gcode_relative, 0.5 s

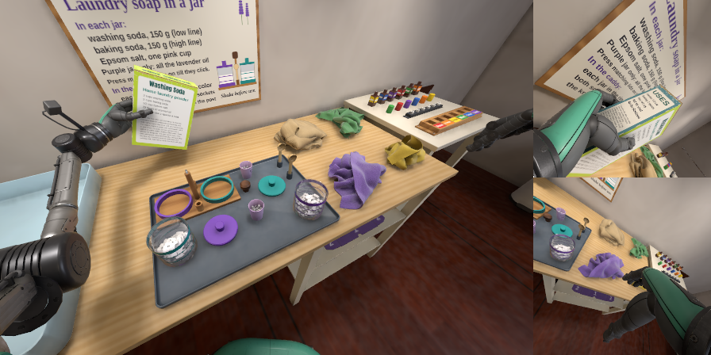R 402 -393 291, -1 0 -100, 97 26 -1, 96, tips 15 -12 123, 21 106 124, 4 106 125, -13 107 122, -28 104 102. L 702 412 248, 47 -88 7, -87 -48 -8, 49, tips 15 -13 124, 20 -77 125, 4 -76 125, -13 -75 122, -27 -76 110. Base. Head 3 37. Camera 142 5 497, 71 4 -70, 5 -100 -1

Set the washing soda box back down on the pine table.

T2 G91 G1 X0.7 Y-4.2 Z-61.7 A0.2 B-0.5 C0.0 S33.6
